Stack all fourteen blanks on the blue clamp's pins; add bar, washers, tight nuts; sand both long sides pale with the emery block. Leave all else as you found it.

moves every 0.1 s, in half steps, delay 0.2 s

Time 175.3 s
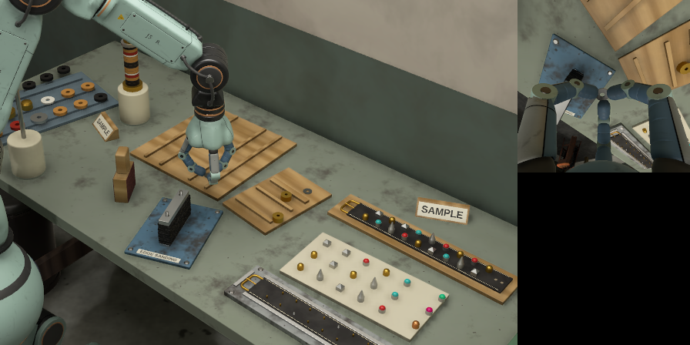C535 R480752609501600500596499472014t500483632i512507633m488507632e406644602

R470504486
hold
R500500500
hold
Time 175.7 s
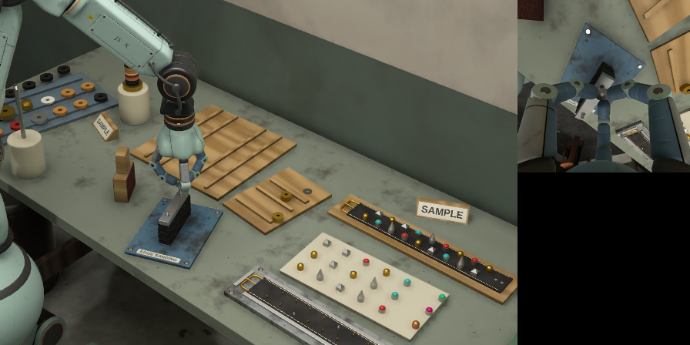C535 R468753602501600500596499472014t500483632i512507633m488507632e397640600

R502502500
R504506499
R504512499
R504514499
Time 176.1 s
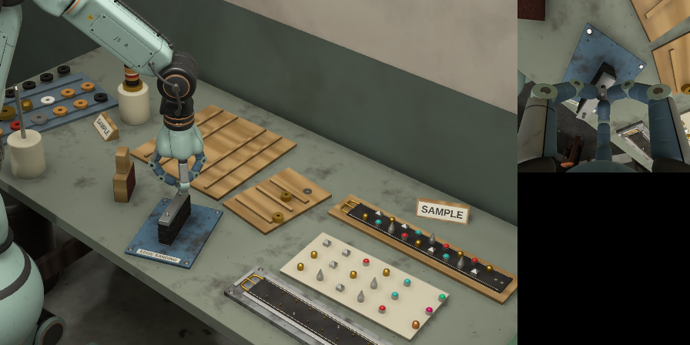C535 R468753602500600500596500472014t500483632i512507633m488507632e398640600

R502512500
R502508498
R501504496
R500502498
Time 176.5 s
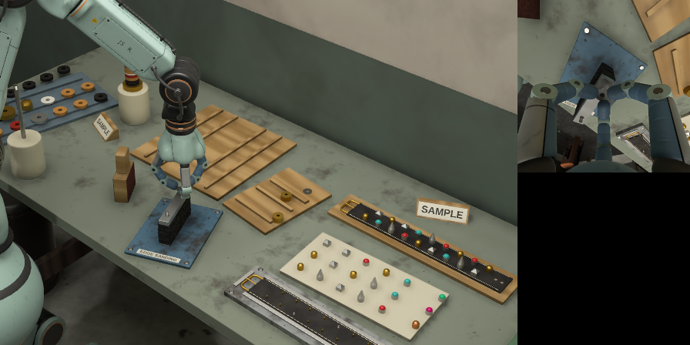C535 R469756602500600500596500472014t500483632i512507633m488507632e400641600

R500504500
hold
hold
hold
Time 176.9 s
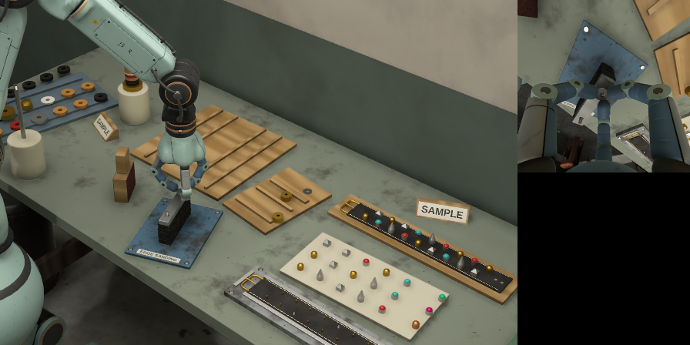C535 R469757602500600500596500472014t500483632i512507632m488507632e400641600

R500504500t500501499i499499500m501499500
R498508500t500499500i499500500m500499500
Rt500498500i502501500m498501500
R500502500t500496500i504502500m496502500
Rt500497500i505503500m496503500
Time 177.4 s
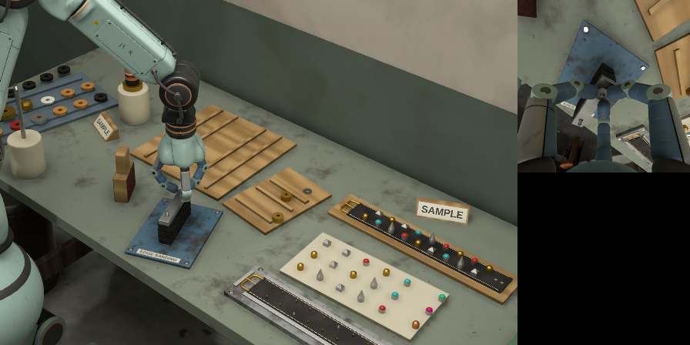C535 R469758602500600500596500472014t500483632i512507633m488507632e401642601

Rt500499500m497502500
R502496502t500498500i504503500m496503500
R507472503
R516452507
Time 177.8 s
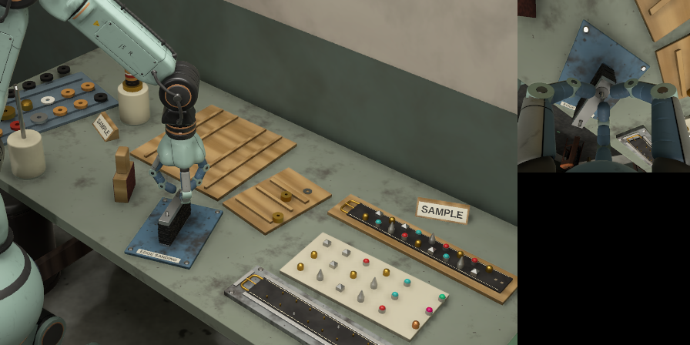C535 R469758602500600500596500472022t500480632i516509633m484509632e401642601

R549462519500502500500
R582486532
R598504539
R596508539500502500500
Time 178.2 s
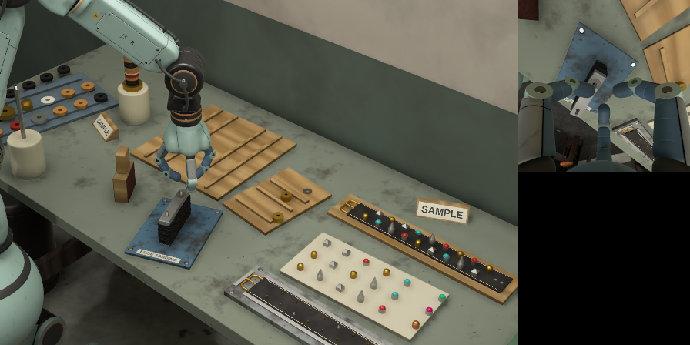C535 R473751604500600500596500472028t500478632i519511633m481511632e401642601

R596510539
R596514539502502498500
R598518541
R596520539
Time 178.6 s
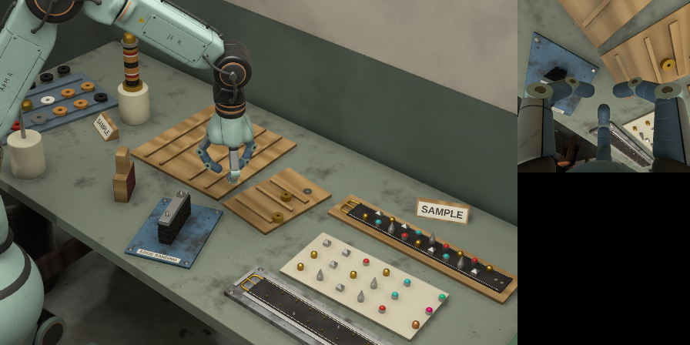C535 R494752612499600499596501471028t500478632i519511633m481511632e418650604

R593524536500502498500
R593532536
R587542535
R578552533502502498500
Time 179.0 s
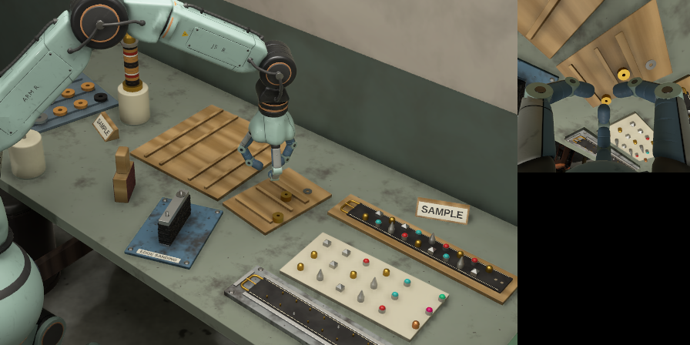C535 R515756621499600499595500469028t500478632i519511633m481511632e435665607

R561556526
R538548515
R518528507
hold
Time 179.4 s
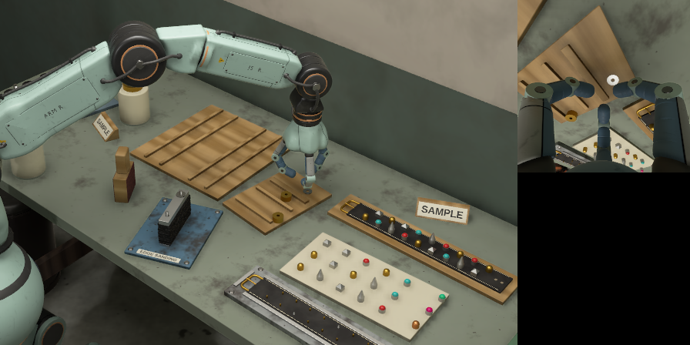C535 R532766628499600499595500468028t500478632i519511633m481511632e450685610

hold
R500500500
R500502500
R505508503
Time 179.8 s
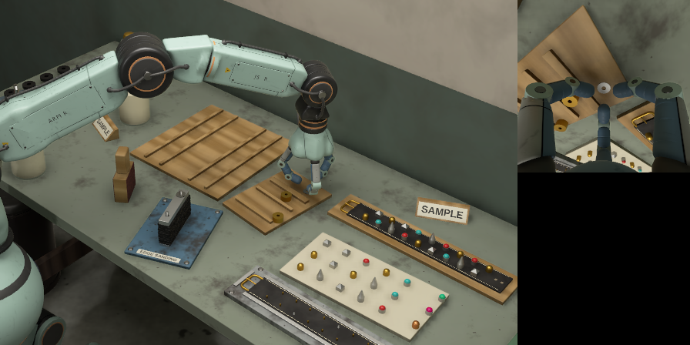C535 R534770629500600500595500468028t500478632i519511633m481511632e452689610

R507514505
R507520505
R502520502
R500516500
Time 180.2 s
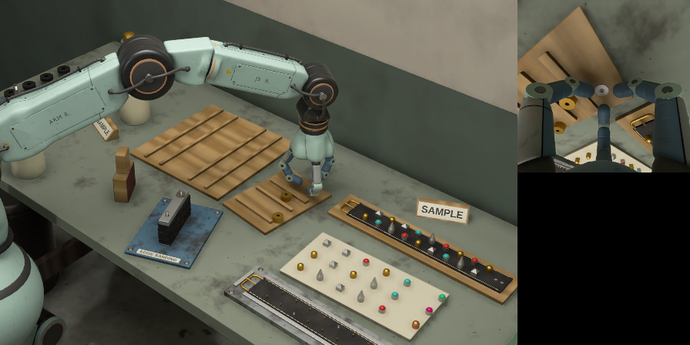C535 R535771629500600500595500468028t500478632i519511633m481511632e452691610

R500508500
R500504500
R500504500t500507500i495497500m505497500
Rt500512500i490494500m510494500
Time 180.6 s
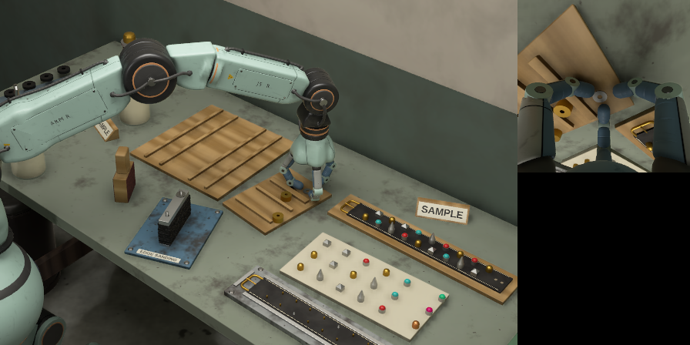C535 R535774630500600500595500468028t500478632i519511632m481511632e453693611

Rt500506500i495497500m505497500
Rt500501499i498499499m502499499
Rt500501499i498499498m502499498
hold
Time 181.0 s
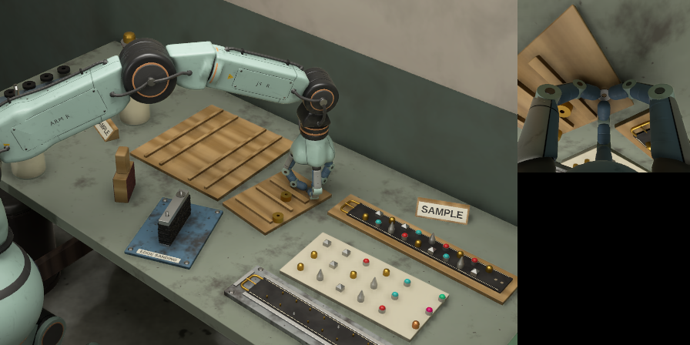C535 R535774630500600500595500468014t500486632i513508632m487508632e453693611

hold
R500496500i498498499m502498499
R500484500
R500458498
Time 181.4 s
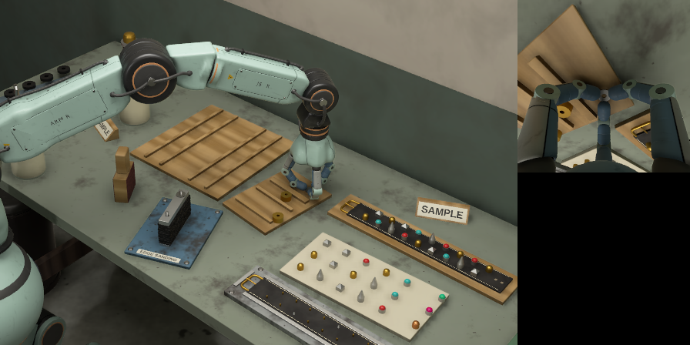C535 R535774630500600500595500468014t500486632i513508632m487508632e453693611

R493436495
R470430482
R444432467
R423452455
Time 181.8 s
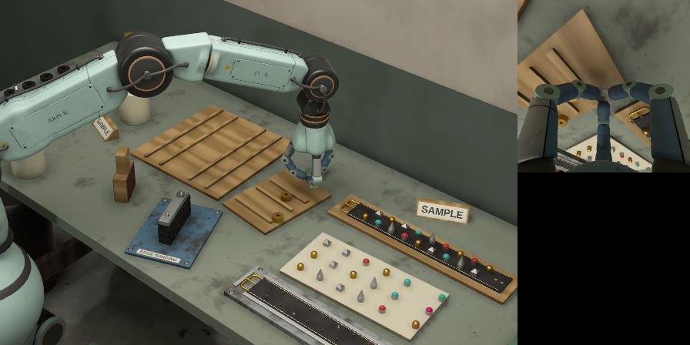C535 R534765629500600500595499468014t500486633i513507632m487508632e452689610

R413474446
R411486445
R409486445
R407486446
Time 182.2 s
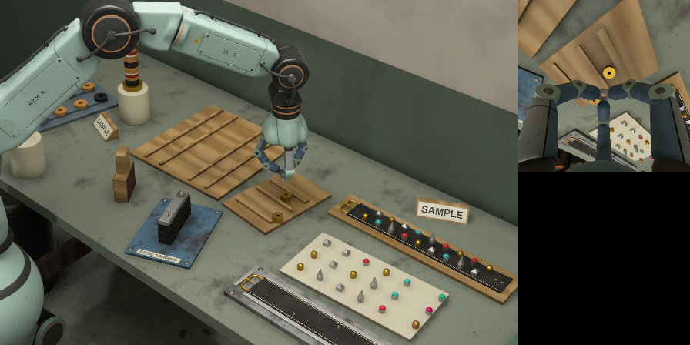C535 R517756619501600500595499468014t500486633i513507632m487508632e438668607

R407486446
R407488446
R409490443
R409494445
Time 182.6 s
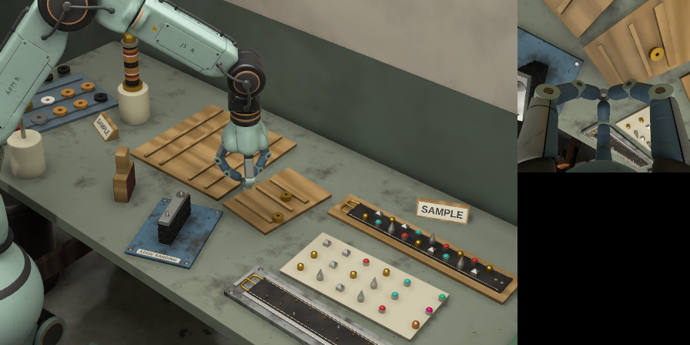C535 R497753607501600500595499468014t500486633i513507632m487508632e422652602

R409498445
R409502445t500502498i498499499m502499499
R411504445
R425506454
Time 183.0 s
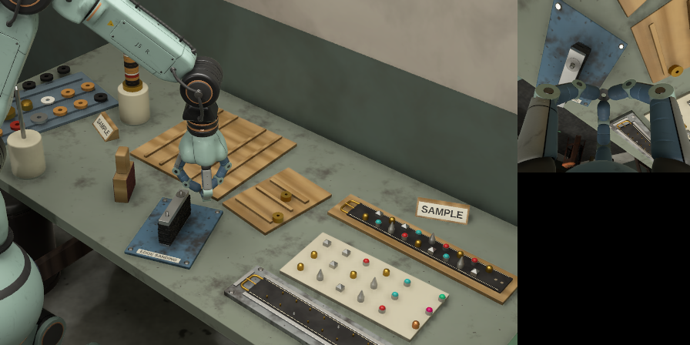C535 R475752593501600500595499468014t500486632i513507632m487508632e402642598

R442506465
R470504482
hold
R500500500
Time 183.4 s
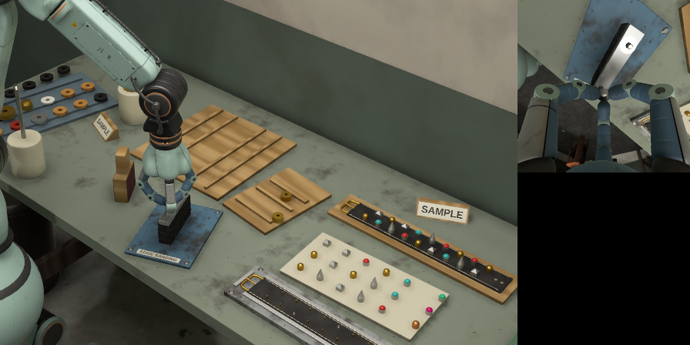C535 R462753585501600500595499468014t500486632i513508632m487508632e394639598

R500500500500500502500
hold
hold
R500506502
